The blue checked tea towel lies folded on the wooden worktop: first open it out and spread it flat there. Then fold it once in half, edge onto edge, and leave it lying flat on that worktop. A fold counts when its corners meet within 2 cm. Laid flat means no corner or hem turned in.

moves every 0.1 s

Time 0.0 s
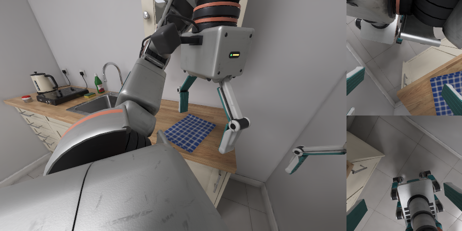C531 R581563277500600500542500409144e608506198 L517537305500600500458500591144e484505375

hold
L501504505500498500500
L502510512500495500500
L504520524500491500500
L506530536500486500497
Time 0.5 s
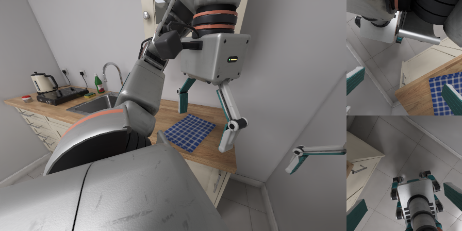C531 R581563277500600500542500409144e608506198 L517540308500600500454500589144e482508377

L507538546500483500500
L508543552500480500500
L508545555501479500500
L509546556501479500497
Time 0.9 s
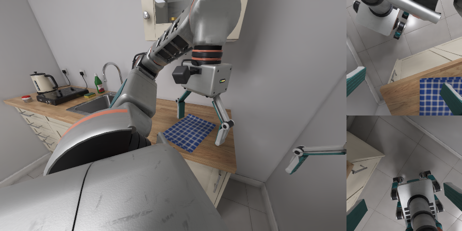C531 R581563277500600500542500409144e609506198 L519552323500600499438501578141e470520382

L509547556501479500500
L509547557501479500500
L509547557501478499500
L509546559501478499497
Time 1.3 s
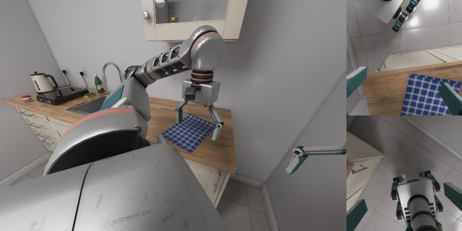C531 R581563277500600500542500409144e608506198 L522566340499600499422500562138e457533383

L509544560502478499500
L509542561502478500500
L509541562502478500500
L509539563501479500500
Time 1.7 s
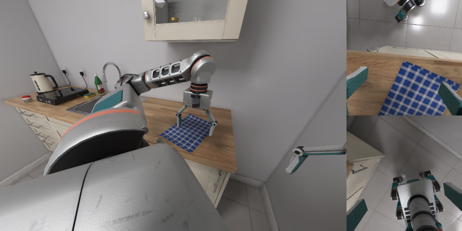C531 R581563277500600500542500409144e608506198 L525580358500600499409500543135e448540382

L508538564501479499500
L508537565501479499496
L508537565502478500500
L509537565502478500495
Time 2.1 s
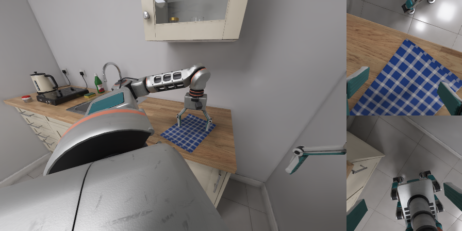C531 R581563277500600500542500409144e609506198 L527591377500600499402500521131e445544381

L509536564502478500500
L509535562501479499500
L508531555501482499500
L506525544501485499500
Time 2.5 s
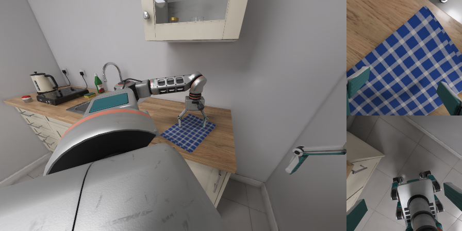C531 R581563277500600500542500409144e608506198 L529602396499600499400499499130e447545382

L505517530
hold
L502504507
L501501503501499500500
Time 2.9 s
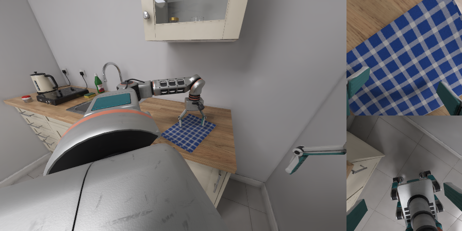C531 R581563277500600500542500409144e608506198 L530606404500600499400500491130e449545383

hold
hold
hold
L500501500
L499503501
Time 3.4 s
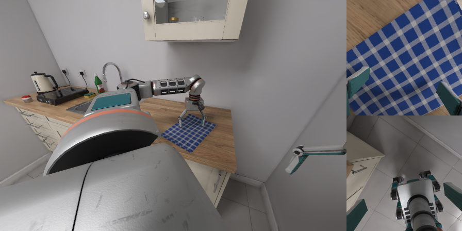C531 R581563277500600500542500409144e608506198 L530606404500600500400500490130e449545383

L499505502
L498507503
L498507503
L498508503
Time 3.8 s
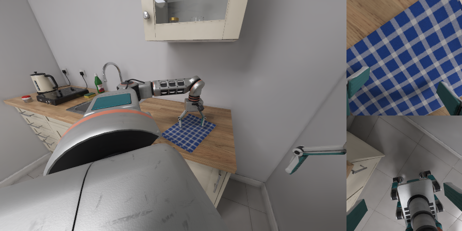C531 R581563277500600500542500409144e608506198 L530608405500600500400500490130e449545383

L498507503500500499500
L498507503
L498507504
L499507504
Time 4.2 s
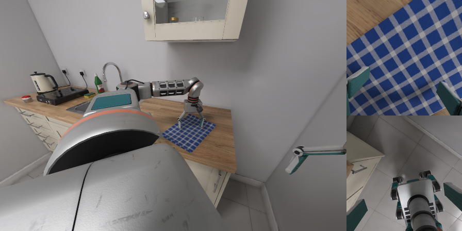C531 R581563277500600500542500409144e608506198 L529610406500600500400500490130e448546382

L499507503
L499507503
L498508502
L499508502
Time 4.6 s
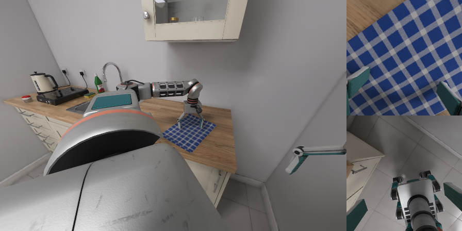C531 R581563277500600500542500409144e608506198 L529612407500600500400500490130e448546382

L499508501
L500507501
L500507500
L500507500
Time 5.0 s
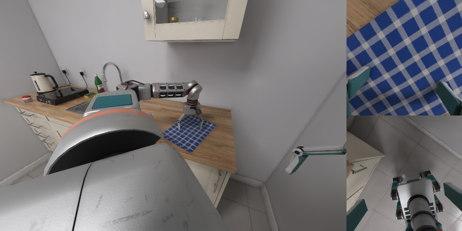C531 R581563277500600500542500409144e608506198 L528615407500600500400500491130e448546382

L500507500
L500507500
L500507500
L500500500
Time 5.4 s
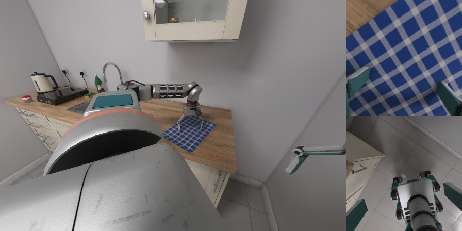C531 R581563277500600500542500409144e608506198 L529616407500600500400500490131e448546383

hold
hold
hold
hold
hold
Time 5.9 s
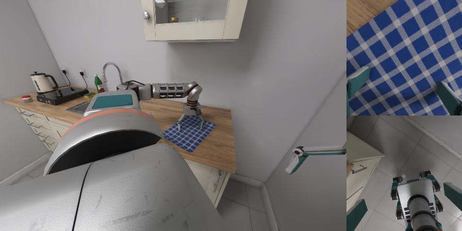C531 R581563277500600500542500409144e608506198 L529616407500600500400500491130e448546382

L500502500
L500504500501499500500
L501504498501494500500
L502504497500487500500
L502503495500481500500
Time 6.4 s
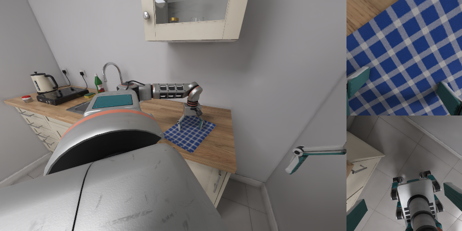C531 R581563277500600500542500409144e609506198 L529616407500600501401500486130e448547383

L503503494500477500500
L503503493500476500500
L503503493500475499500
L503503493500474499500
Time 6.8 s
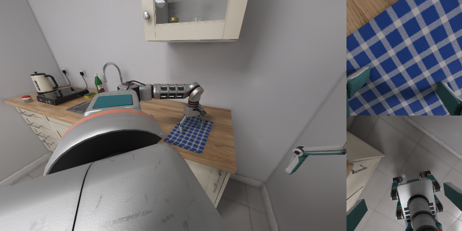C531 R581563277500600500542500409144e608506198 L530616405500600501406500466130e449547383

L503503493500474499500
L503503493499474500500
L503503493499474500500
L503503493500474500500
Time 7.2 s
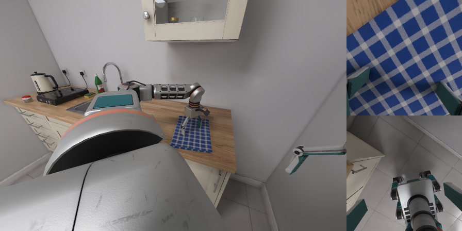C531 R581563277500600500542500409144e608506198 L531616403500600500420500440130e449547383

L503503493500474500500
L503503493500474500500
L503503493500474500500
L503503492500474500500
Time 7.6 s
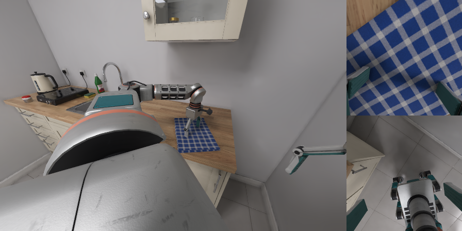C531 R581563277500600500542500409144e608506198 L532616400500600501439501421130e449547383

L503503492500474500500
L503503493500474500500
L503503493500474500500
L503503493499474500500
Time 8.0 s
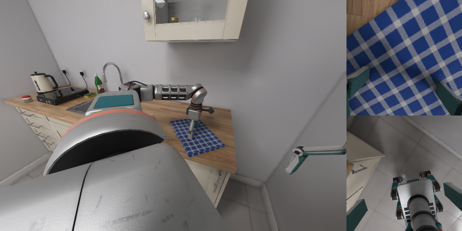C531 R581563277500600500542500409144e608506198 L533616398500600501462501407130e450547383

L503503492499474500500
L503503492500475500500
L503503492500475500500
L503503493500474500500
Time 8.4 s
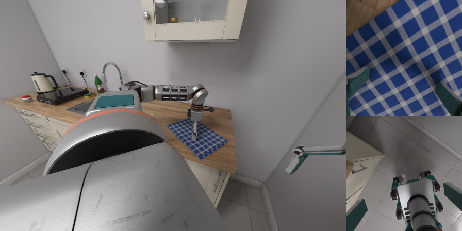C531 R581563277500600500542500409144e608506198 L534616396500600501487501401130e451547383

L504503493499474500500
L504503493499474500500
L503503492499474500500
L503503492500474500500
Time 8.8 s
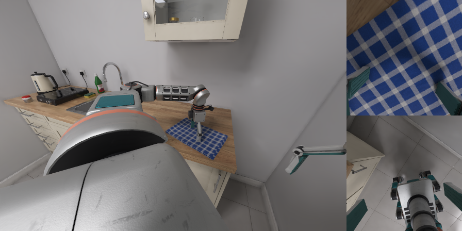C531 R581563277500600500542500409144e608506198 L535616394500600501514501401130e452547383

L503503492500475500500
L503503493500476500500
L502502494499478500500
L501494496499484500500
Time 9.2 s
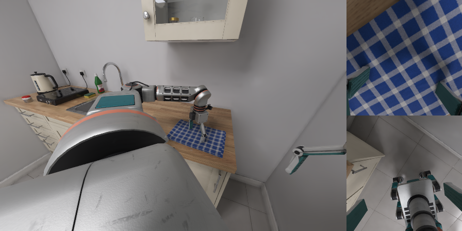C531 R581563277500600500542500409144e608506198 L536616392500600501536501407130e452548384

L500484497
L501470499
L501458499e501490501
L500458499
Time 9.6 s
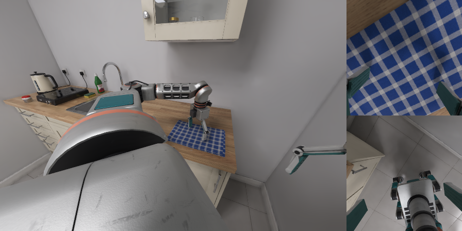C531 R581563277500600500542500409144e608506198 L537609391501600500546500411130e452547383

L500465500
L500478500
L500488500
hold
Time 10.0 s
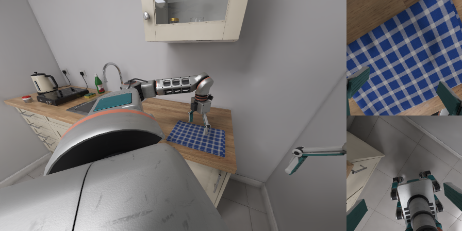C531 R581563277500600500542500409144e609506198 L537601391501600500546500411130e453545384

hold
hold
hold
L505497494501500500480
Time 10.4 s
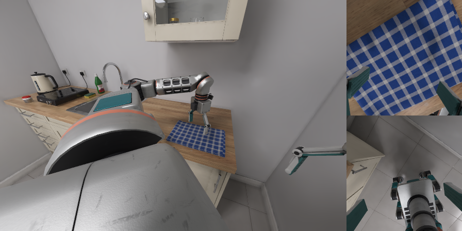C531 R581563277500600500542500409144e609506198 L537601391500600500546500411130e453545384

L510493487502500499460
L518488475503501498460
L525485466503501497460
L531486458502501498460
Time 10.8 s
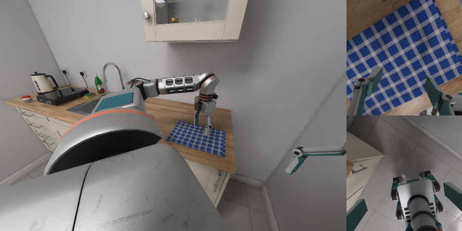C531 R581563277500600500542500409144e609506198 L542597384503600503545502411083e456544384

Re500501500 L536491453501501499463e538492505
L538500450499501500500
L538509450498501501500
L535517452497501502500
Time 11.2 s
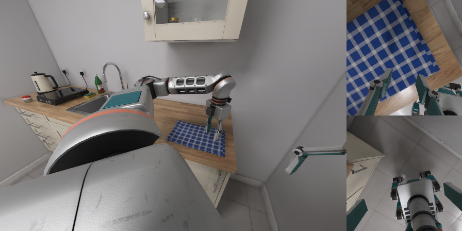C531 R581563277500600500542500409144e608506198 L554596369502600503544502410050e469542386

L532523457497501502500
L526522466498501502500
L520519474498501501500
L511512484
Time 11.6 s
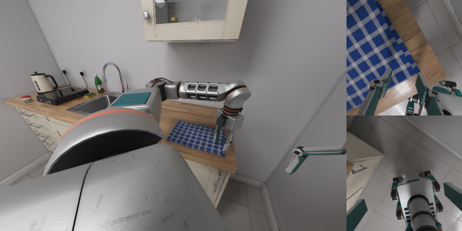C531 R581563277500600500542500409144e608506198 L562603358500600501543501410050e482544386

hold
hold
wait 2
L500500500
L500501500
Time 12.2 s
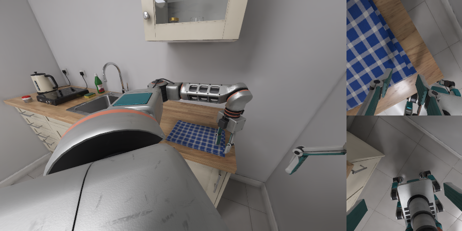C531 R581563277500600500542500409144e609506198 L563604357500600500543500410050e484545385

L500507499
L500515498
L499519497
L499520498
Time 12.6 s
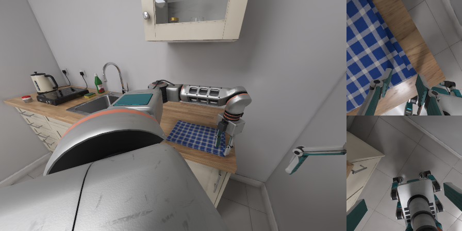C531 R581563277500600500542500409144e609506198 L563608356500600500543500410050e484546385

L499518498
L499516500500500500487
L499512501
L499507503500500500475
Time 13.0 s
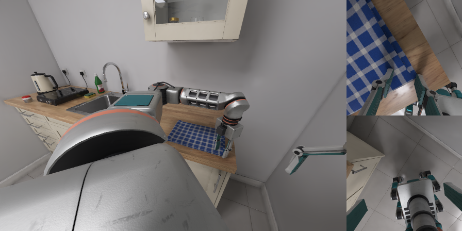C531 R581563277500600500542500409144e608506198 L562613356500600500543500410035e483548385

L499503504
L498501504500500500490
L498502505500500500490
L498501505500500500493
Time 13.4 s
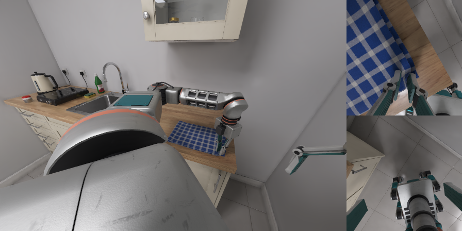C531 R581563277500600500542500409144e609506198 L562613357500600500543500410015e482548386

L498501505500500500493
L498501505500500500493
L498501503500500500495
L499501502
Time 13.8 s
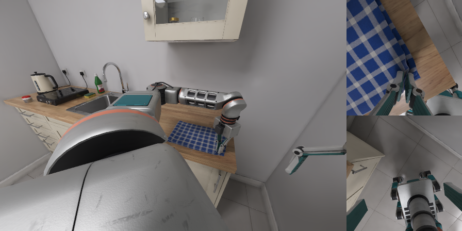C531 R581563277500600500542500409144e609506198 L561613359500600500543500410006e481548386

hold
L500499501
L498492504
L496483508
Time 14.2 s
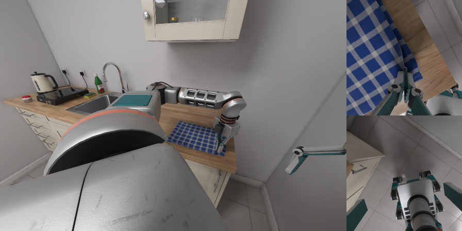C531 R581563277500600500542500409144e608506198 L561612359500600500543500410002e481548386

L495476511
L495474512
L496481509
hold
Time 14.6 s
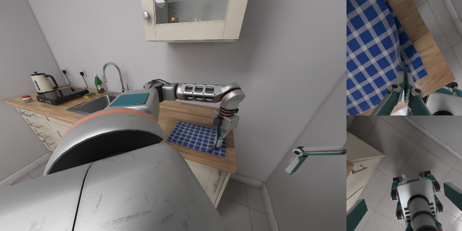C531 R581563277500600500542500409144e609506198 L559605363500600500543500410002e479545386

hold
hold
hold
L502507495
L504514491
